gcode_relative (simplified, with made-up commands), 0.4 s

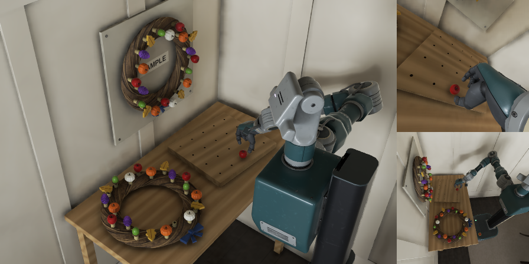R 402 -403 92, 3 1 -100, 94 -35 2, 29, tips 15 17 124, 15 77 125, 6 43 74, -10 40 66, -21 39 59. Base. Camera -247 903 1317, 43 -65 -62, -83 -56 0

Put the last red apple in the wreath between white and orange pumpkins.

G91 G1 X0.0 Y-0.2 Z-5.2 A0.0 B0.0 C0.0 S28.3
